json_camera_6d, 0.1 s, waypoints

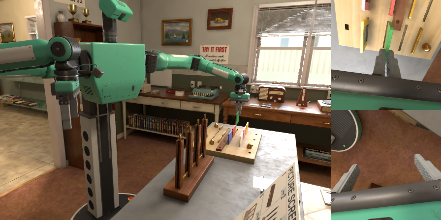R -290 28 702, -1 97 25, 20 25 -95, 110. L 462 14 1441, -1 97 24, -89 -12 44, 5. Base. Camera 527, 1 -97 -25
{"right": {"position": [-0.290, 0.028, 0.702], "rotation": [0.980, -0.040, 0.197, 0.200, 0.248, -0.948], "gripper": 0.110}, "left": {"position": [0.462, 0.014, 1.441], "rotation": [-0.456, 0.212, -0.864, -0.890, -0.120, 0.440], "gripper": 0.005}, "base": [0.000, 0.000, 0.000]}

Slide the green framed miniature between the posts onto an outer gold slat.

{"right": {"position": [-0.290, 0.028, 0.702], "rotation": [0.979, -0.042, 0.199, 0.203, 0.251, -0.946], "gripper": 0.110}, "left": {"position": [0.442, -0.018, 1.402], "rotation": [-0.449, 0.222, -0.866, -0.894, -0.128, 0.430], "gripper": 0.000}, "base": [0.000, 0.000, 0.000]}
